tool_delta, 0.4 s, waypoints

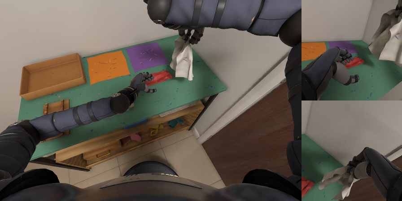R 149 312 486, 24 95 20, 80 -31 51, 0, tips 15 38 125, 22 51 126, 2 48 126, -12 47 122, -27 49 110. L 9 493 400, 70 63 32, 25 21 -95, 50, tips 15 -15 124, 21 -79 125, 4 -79 125, -12 -80 122, -28 -82 110. Base. Head 0 58. Camera 1405, 0 85 53, 100 0 0

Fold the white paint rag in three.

R500500500t505534483i496480491m502491495r500500500l500500500 L520495500493506503499t500500500i500500500m500500500r500500500l500500500 B500500500 E501500
